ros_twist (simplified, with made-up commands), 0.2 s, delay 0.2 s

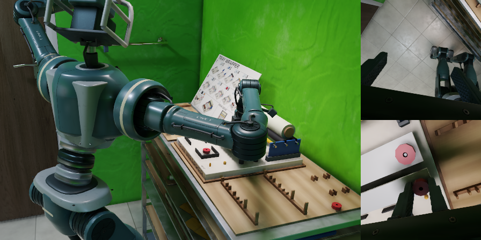R 351 -378 100, 0 0 -100, -63 -77 0, 25. L 356 412 328, 0 0 -100, 0 -100 0, 110. Base. Camera -633 -933 640, 71 60 -37, 66 -75 3

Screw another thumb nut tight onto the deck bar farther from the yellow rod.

right_twist: {linear: {x: 0.000, y: 0.004, z: 0.000}, angular: {x: -0.01, y: 0.04, z: -2.02}}
right_gripper: {position: 0.016}
left_twist: {linear: {x: 0.000, y: 0.000, z: 0.000}, angular: {x: 0.00, y: 0.00, z: 0.00}}
left_gripper: {position: 0.110}
cmd_vel: {linear: {x: 0.000, y: 0.000}, angular: {z: 0.00}}
